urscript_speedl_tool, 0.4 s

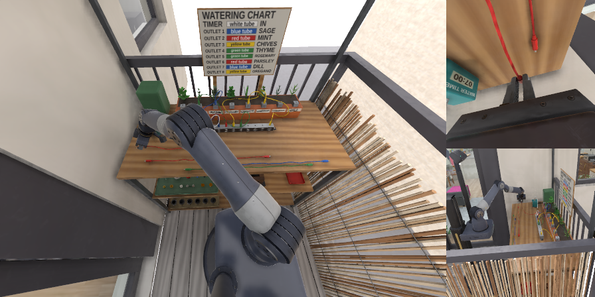R -425 621 462, -53 84 -4, 6 -1 -100, 11. Base. Camera 697, 0 81 58, 100 0 0

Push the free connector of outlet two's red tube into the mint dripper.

speedl(in_tool([0.046, 0.046, -0.198, -0.22, 0.66, -0.54]), a=5)
rq_move(255)
set_base([0.000, 0.000, 0.000])
